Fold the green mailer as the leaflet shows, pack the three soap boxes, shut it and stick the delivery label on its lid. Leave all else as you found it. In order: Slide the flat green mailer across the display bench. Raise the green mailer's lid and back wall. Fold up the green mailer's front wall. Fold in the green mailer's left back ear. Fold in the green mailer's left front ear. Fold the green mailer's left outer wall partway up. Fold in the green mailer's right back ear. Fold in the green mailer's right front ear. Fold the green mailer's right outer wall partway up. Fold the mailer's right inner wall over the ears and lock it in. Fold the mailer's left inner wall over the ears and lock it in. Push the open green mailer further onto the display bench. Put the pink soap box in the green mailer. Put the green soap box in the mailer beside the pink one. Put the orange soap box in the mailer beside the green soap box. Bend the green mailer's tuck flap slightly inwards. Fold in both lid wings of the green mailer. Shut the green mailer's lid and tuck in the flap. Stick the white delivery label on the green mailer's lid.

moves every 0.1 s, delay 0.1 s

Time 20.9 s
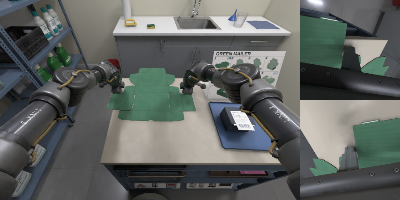C548 R562656410501591542497542409000e576566327 L452656413501589545502455589000e438569326 E500548

hold
R500501498 L500502498
R500501496 L500502496
R500502492 L500502491498500500500
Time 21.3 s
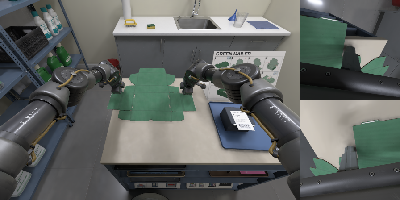C548 R562656410501591542497542409000e577565327 L452656413501589545502455589000e438568326 E500548

R500502487498500500500 L500503485
R499502480496499500500e514489499 L499503478496500500500
R499502475495499500500e517487499 L499502473495500500500e479485501
R500502473495500501500e518489500 L499503472494500500500
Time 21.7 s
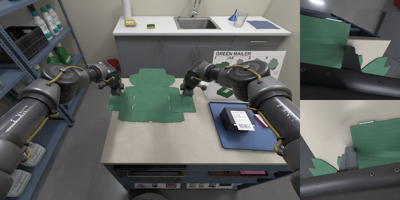C548 R562656405501591540498540409000e581563326 L452656408501590544502456590000e432565326 E500548

R500502473494500501500 L499503471493500500500
R500502473494500500500 L500503471493500500500
R500502473494499500500 L500503471493500500500
R500502472494500500500 L500503471493500500500
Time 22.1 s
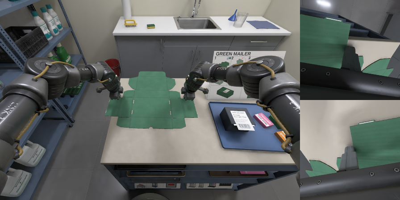C548 R562656395501594535498535406000e588559326 L452656398501593538502462593000e424560326 E500548

R500502471494500500500 L499503471493500500500
R500502472494500500500 L499503470494500501500
R500502472494499500500 L500503470493500500500
R500502473494499500500 L500503470493500500500
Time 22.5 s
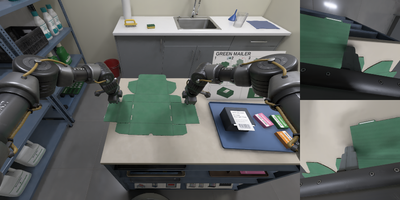C548 R562656384501596528498528404000e594556324 L452656386500595530502470595000e418557325 E500548

R499502472495500500500e510494497 L500503470494500500500
R499502472495500501500e509494498 L499503470494500500500
R500502472494500500500 L499503469494500500500
R500502472494499500500 L499503470493500500500e494495499
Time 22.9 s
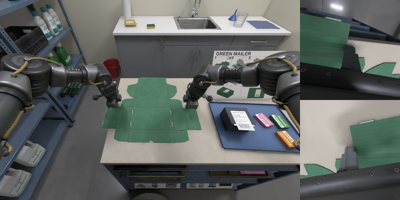C548 R562656374500598522498522402000e598553323 L452656376500597524502476597000e413556324 E500548

R500502472494500500500 L499503470494500500500
R500502472494500500500 L499503470494500500500
R500502473495500500500 L500503469494500500500
R499502472495500500500 L500503469495499500500
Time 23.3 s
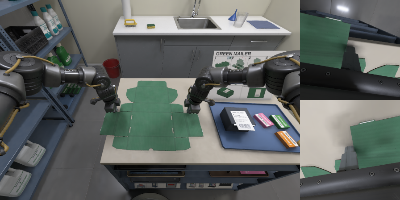C548 R562656365500599517499517401000e601553322 L452656367500598518501482598000e411554323 E500548

R499502471496500500500 L499503470495500500500
R499502471497499500500 L499503470
R500502472497499500500 L499503469497500500500
R500501472 L499503469
